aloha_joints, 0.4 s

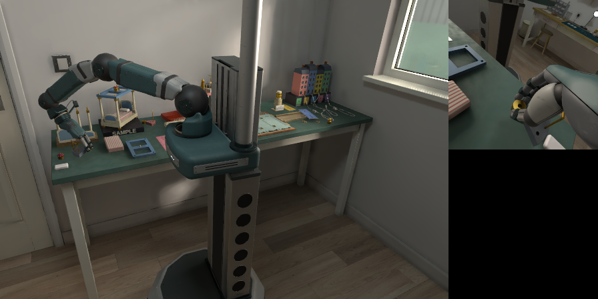R joints 41 70 54 94 -147, 432 -361 873, -29 -19 -94, -39 92 -6, 17, tips 15 28 124, 22 59 126, 4 62 125. Torso joints 672. Base. Camera 329 975 1479, -33 -83 -45, -93 36 3
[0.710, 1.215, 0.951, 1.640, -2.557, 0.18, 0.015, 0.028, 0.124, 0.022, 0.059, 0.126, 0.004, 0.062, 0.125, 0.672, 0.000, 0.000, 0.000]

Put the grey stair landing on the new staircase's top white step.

[0.751, 1.086, 1.129, 1.485, -2.318, 0.02, 0.018, 0.052, 0.116, 0.020, 0.044, 0.120, 0.005, 0.055, 0.122, 0.672, 0.000, 0.000, 0.000]
